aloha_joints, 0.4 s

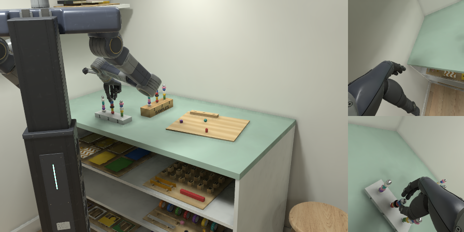R joints 46 46 -84 97 11 -87 70, 523 -200 122, 0 -1 -100, 89 -46 0, 21, tips 15 29 125, 23 65 125, 6 65 125, -10 40 66, -21 39 60. L joints -44 41 52 112 -24 -98 -24, 495 182 246, 0 0 -100, -100 0 0, 96, tips 15 12 123, 21 -106 124, 4 -106 125, -13 -107 122, -28 -104 102. Torso joints 661. Base. Camera -1255 -245 683, 92 -15 -36, -17 -98 -2
[-0.762, 0.708, 0.912, 1.962, -0.419, -1.713, -0.420, 1.00, 0.015, 0.012, 0.123, 0.021, -0.106, 0.124, 0.004, -0.106, 0.125, -0.013, -0.107, 0.122, -0.028, -0.104, 0.102, 0.801, 0.802, -1.471, 1.686, 0.195, -1.512, 1.225, 0.22, 0.015, 0.029, 0.125, 0.023, 0.065, 0.125, 0.006, 0.065, 0.125, -0.010, 0.040, 0.066, -0.021, 0.039, 0.060, 0.661, 0.000, 0.000, 0.000]

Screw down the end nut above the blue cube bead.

[-0.762, 0.706, 0.913, 1.959, -0.418, -1.710, -0.420, 1.00, 0.015, 0.012, 0.123, 0.021, -0.106, 0.124, 0.004, -0.106, 0.125, -0.013, -0.107, 0.122, -0.028, -0.104, 0.102, 1.060, 0.997, -1.631, 1.664, 0.794, -0.960, 0.336, 0.22, 0.015, 0.028, 0.125, 0.023, 0.065, 0.125, 0.006, 0.065, 0.125, -0.010, 0.040, 0.065, -0.021, 0.039, 0.060, 0.662, 0.000, 0.000, 0.000]
